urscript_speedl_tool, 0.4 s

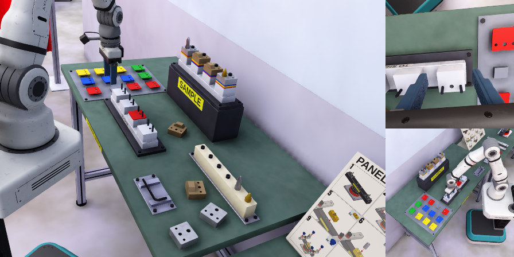R -232 564 1185, 1 100 -1, -47 1 88, 65. Base. Camera 691, 7 53 84, 99 -13 0

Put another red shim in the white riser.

speedl(in_tool([0.033, 0.150, 0.018, 0.00, 0.00, 0.00]), a=5)
rq_move(104)
set_base([0.000, 0.000, 0.000])
